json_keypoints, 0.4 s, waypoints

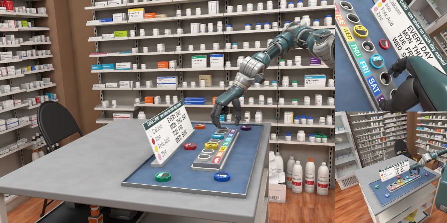R 375 -314 66, 0 -2 -100, 99 12 0, 57, tips 15 10 125, 24 83 125, 6 83 125, -10 40 65, -22 39 57. Base. Camera 701 883 379, -9 -97 -21, -99 10 -5
{"arm": {"points": [375.6, -312.0, 185.7, 337.0, -318.8, 65.9, 413.9, -309.5, 65.6], "thumb": [14.9, 10.3, 124.6], "index": [23.8, 82.7, 125.5], "middle": [6.4, 82.8, 125.3], "ring": [-9.8, 40.4, 64.7], "little": [-21.5, 38.8, 57.0]}, "base": [0.0, 0.0, 0.000]}

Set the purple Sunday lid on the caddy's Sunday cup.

{"arm": {"points": [276.3, -416.0, 170.7, 237.2, -421.9, 51.0, 314.3, -414.1, 50.5], "thumb": [15.0, 10.9, 124.6], "index": [23.3, 83.2, 125.5], "middle": [6.3, 83.0, 125.3], "ring": [-9.9, 40.5, 65.3], "little": [-21.1, 38.4, 58.9]}}
